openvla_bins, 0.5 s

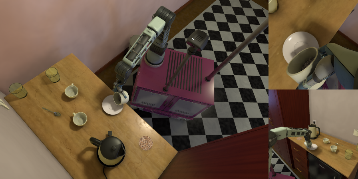R -90 43 1151, 28 87 40, -68 -12 73, 81, tips 12 -8 104, 17 87 105, 3 85 105, -11 83 102, -23 78 91. Camera 1151, 13 -43 -89

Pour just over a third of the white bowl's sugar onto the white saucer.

125 130 129 133 141 122 211 128 128 128 128 128 128 128 128 128 128 128 128 128 128 128
